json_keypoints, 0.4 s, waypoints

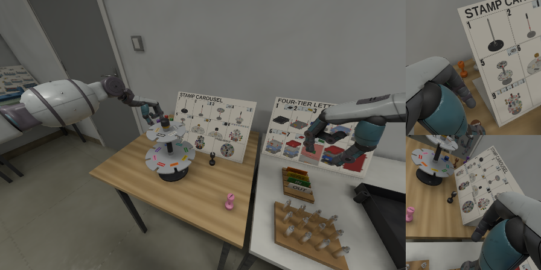R 621 -160 259, 1 0 -100, 52 86 1, 23, tips 21 28 154, 23 88 155, 8 54 92. L 755 507 132, -5 -35 -94, -99 13 0, 19, tips 21 -30 153, 23 -86 155, 9 -54 92. Base. Head 22 35. Camera 256 34 498, 76 31 -57, 38 -92 0
{"right": {"points": [620.5, -160.2, 379.1, 610.1, -178.0, 258.9, 632.2, -141.5, 259.2], "thumb": [21.3, 28.1, 153.5], "index": [22.6, 88.2, 154.5], "middle": [8.4, 54.1, 92.4]}, "left": {"points": [761.3, 548.9, 244.9, 735.8, 510.0, 132.6, 774.7, 504.8, 132.4], "thumb": [21.0, -30.1, 153.0], "index": [22.6, -85.5, 154.9], "middle": [8.8, -54.0, 92.4]}, "base": [0.0, 0.0, 0.000], "head": [0.392, 0.609]}

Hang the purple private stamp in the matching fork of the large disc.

{"right": {"points": [620.9, -160.2, 378.8, 610.1, -178.3, 258.7, 632.6, -141.1, 258.9], "thumb": [21.3, 27.6, 153.1], "index": [22.7, 87.8, 154.5], "middle": [8.4, 54.2, 92.7]}, "left": {"points": [849.4, 672.2, 226.0, 844.5, 626.8, 113.3, 881.5, 639.4, 113.5], "thumb": [21.2, -29.7, 153.8], "index": [22.0, -85.2, 154.8], "middle": [8.0, -54.2, 91.8]}, "base": [-0.1, -0.1, 0.000]}
